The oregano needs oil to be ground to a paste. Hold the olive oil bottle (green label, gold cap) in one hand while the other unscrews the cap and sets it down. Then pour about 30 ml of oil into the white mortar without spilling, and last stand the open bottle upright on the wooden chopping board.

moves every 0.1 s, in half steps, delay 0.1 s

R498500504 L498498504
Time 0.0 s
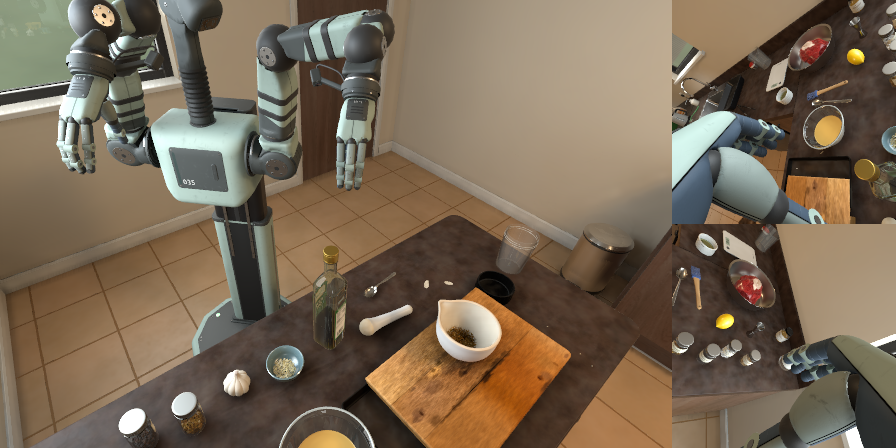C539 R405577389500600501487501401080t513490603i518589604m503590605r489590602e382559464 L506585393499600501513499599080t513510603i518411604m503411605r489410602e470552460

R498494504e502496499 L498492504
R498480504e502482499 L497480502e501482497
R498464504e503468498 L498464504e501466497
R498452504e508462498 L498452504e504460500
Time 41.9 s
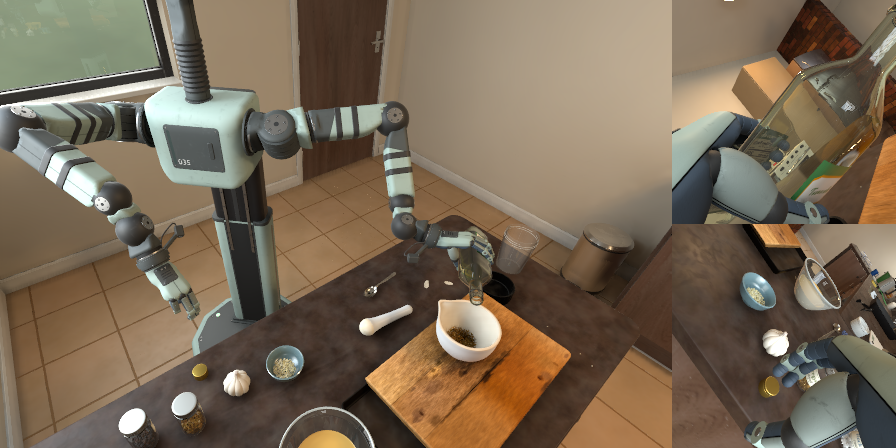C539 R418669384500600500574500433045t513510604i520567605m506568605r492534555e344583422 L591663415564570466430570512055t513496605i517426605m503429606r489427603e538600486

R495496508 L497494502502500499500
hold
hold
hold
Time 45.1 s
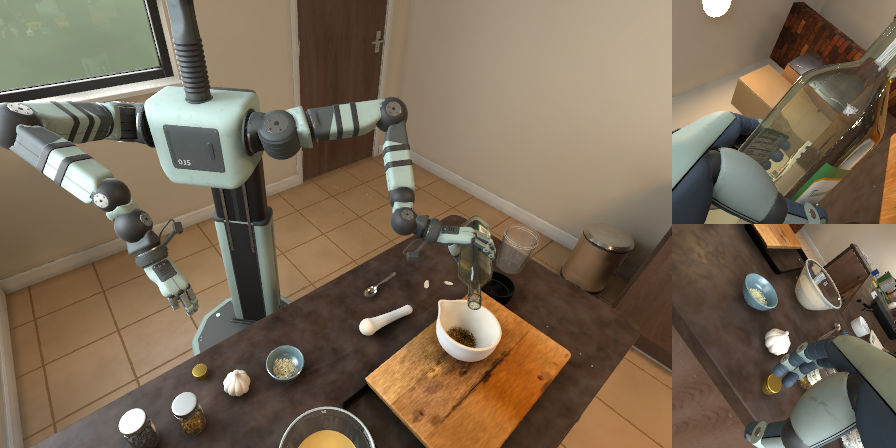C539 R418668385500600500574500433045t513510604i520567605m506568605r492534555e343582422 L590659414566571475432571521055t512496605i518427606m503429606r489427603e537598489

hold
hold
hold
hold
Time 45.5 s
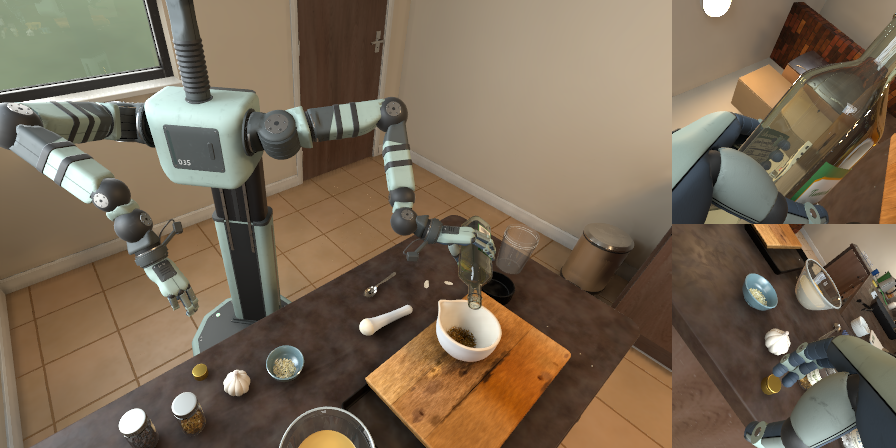C539 R418668385500600500574500433045t513510604i520567605m506568605r492534555e343582422 L590659414566571475432571521055t512496605i518427606m503429606r489427603e537598489

L495490503503500498500
L495486503505500497500
hold
hold
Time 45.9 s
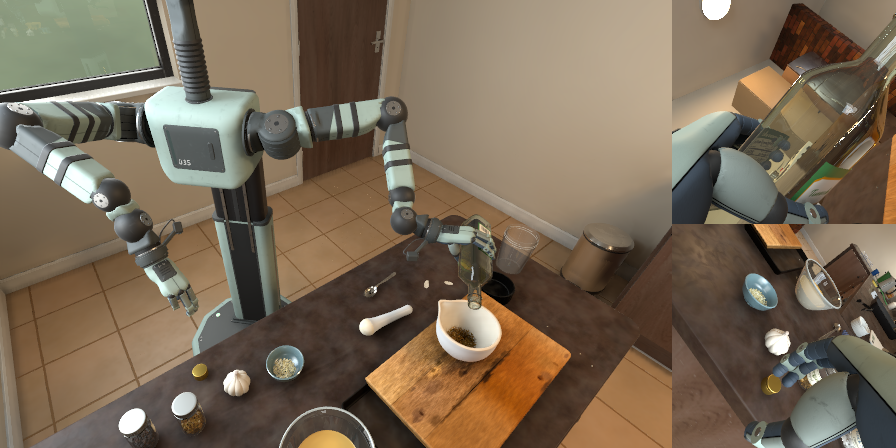C539 R418668385500600500574500433045t513510604i520567605m506568605r492534555e343582422 L590658414567571477433571523055t512496605i518427606m503429606r489427603e537598489

hold
hold
hold
hold
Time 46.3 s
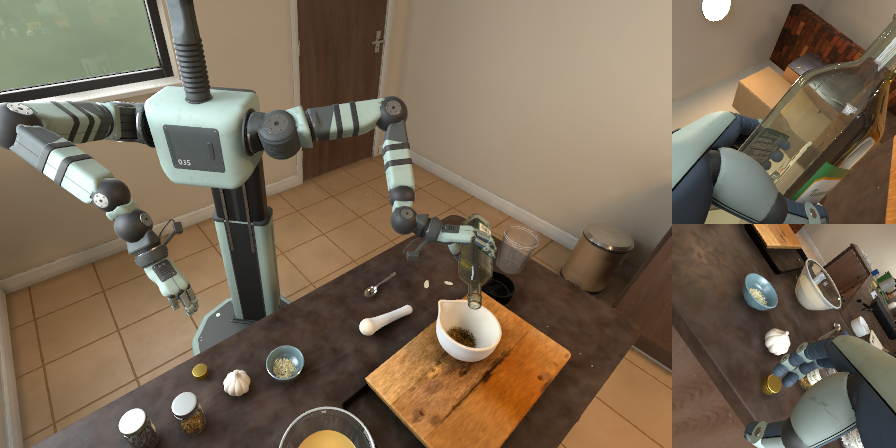C539 R418668385500600500574500433045t513510604i520567605m506568605r492534555e343582422 L590658414567571477433571523055t512496605i518427606m503429606r489427603e537598489

hold
hold
hold
hold
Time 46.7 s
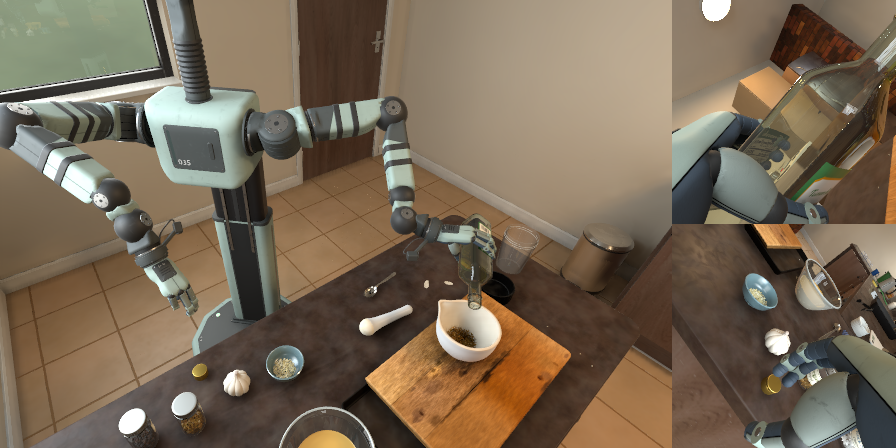C539 R418668385500600500574500433045t513510604i520567605m506568605r492534555e343582422 L590658414567571477433571523055t512496605i518427606m503429606r489427603e537598489

hold
hold
hold
L498492504503500501500
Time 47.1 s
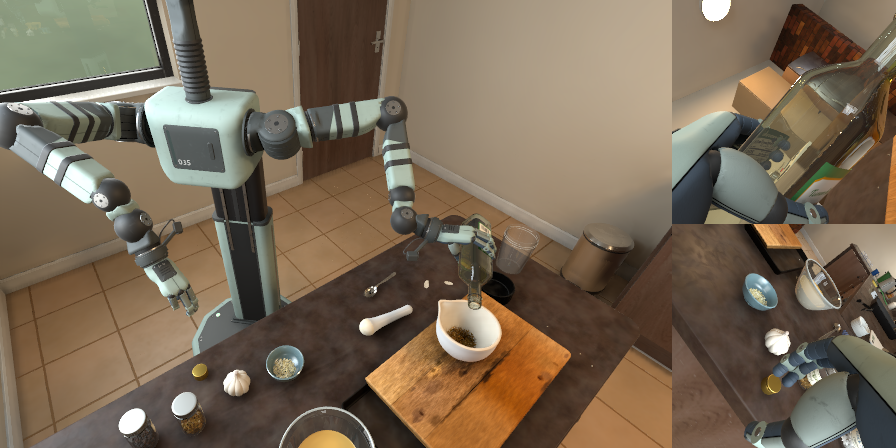C539 R418668385500600500574500433045t513510604i520567605m506568605r492534555e343582422 L590658414567571477433571523055t512496605i518427606m503429606r489427603e537598489

L497490502504500500500
hold
hold
hold
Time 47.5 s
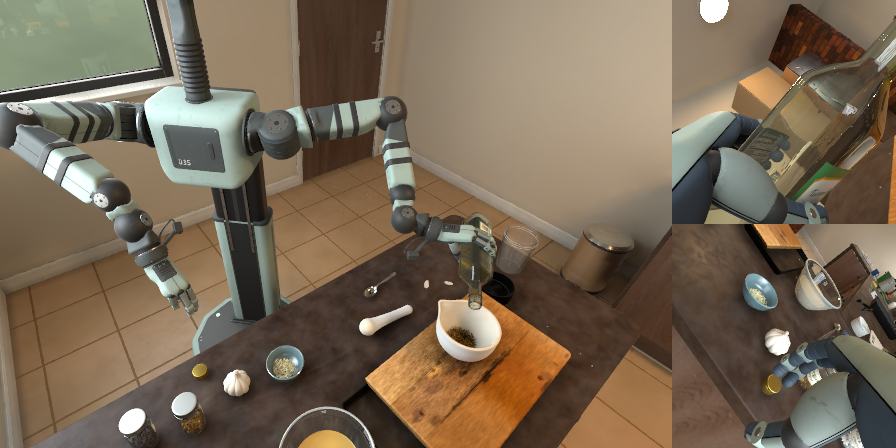C539 R418668385500600500574500433045t513510604i520567605m506568605r492534555e343582422 L590657414567571478433571524055t512496605i518427606m503429606r489427603e537598490

hold
Lt502471498i499525497r501506499
hold
hold
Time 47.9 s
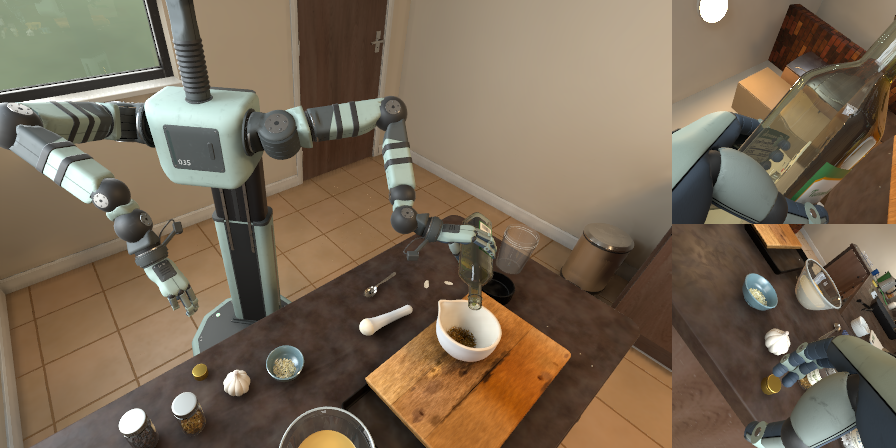C539 R418668385500600500574500433045t513510604i520567605m506568605r492534555e343582422 L590657414567571478433571524055t513496605i517427606m503429606r489427603e537598490

hold
hold
hold
hold
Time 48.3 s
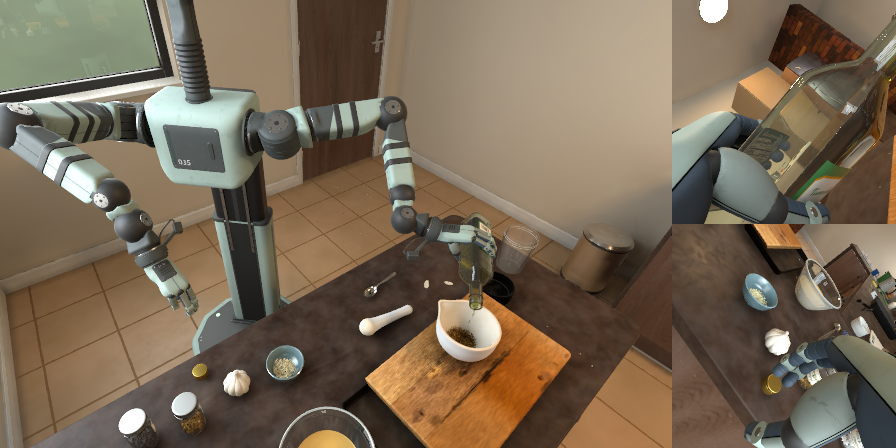C539 R418668385500600500574500433045t513510604i520567605m506568605r492534555e343582422 L590657414567571478433571524055t514496605i517427605m503429606r489427603e537598490

hold
hold
L496492505502500499500
Lt499471498r500506499
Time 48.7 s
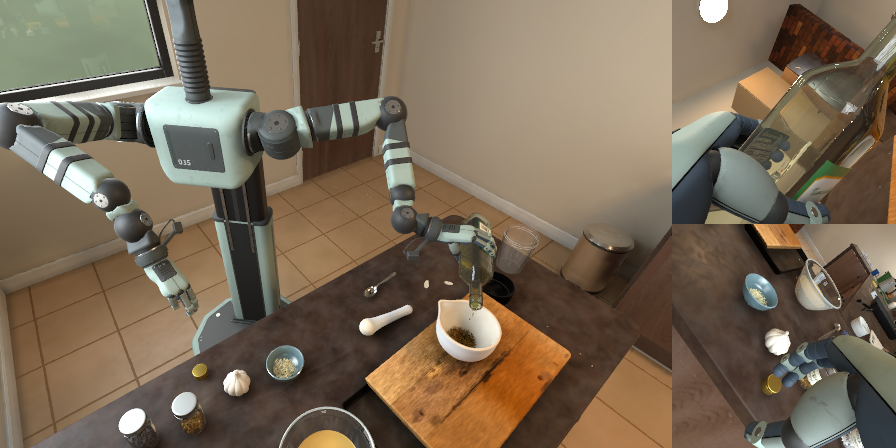C539 R418668385500600500574500433045t513510604i520567605m506568605r492534555e343582422 L590657414567571478433571524055t514496605i517427605m503429606r489427603e537598490

L495494503502500499500
L497494502
hold
hold
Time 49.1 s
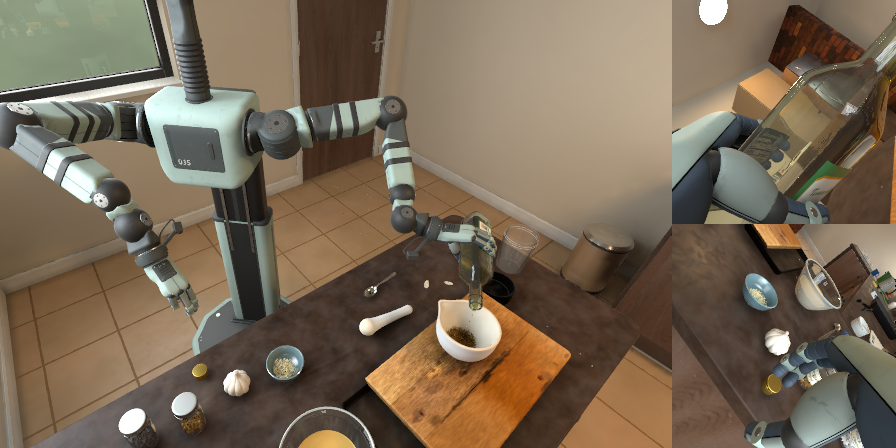C539 R418668385500600500574500433045t513510604i520567605m506568605r492534555e343582422 L590657414568571479434571525055t514496605i517427605m503429606r489427602e537598490

hold
hold
hold
hold
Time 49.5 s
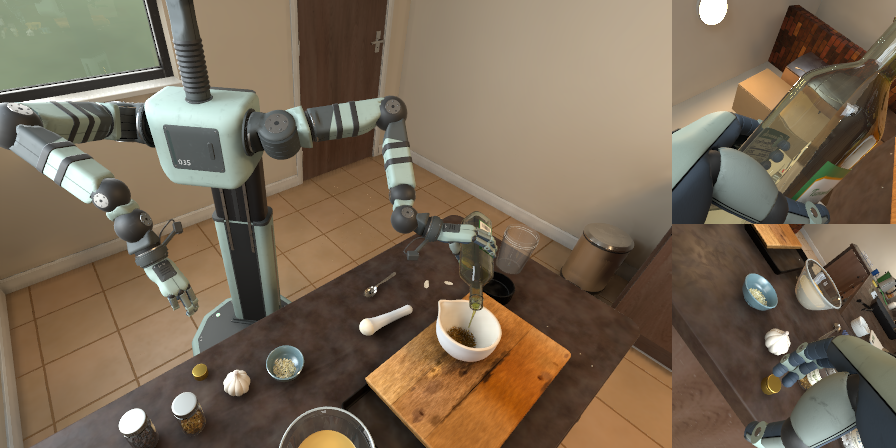C539 R418668385500600500574500433045t513510604i520567605m506568605r492534555e343582422 L590656414568571479434571525055t514496605i517427605m503429606r489427602e537598490

Lt498471498i500525497r501507499
hold
hold
hold
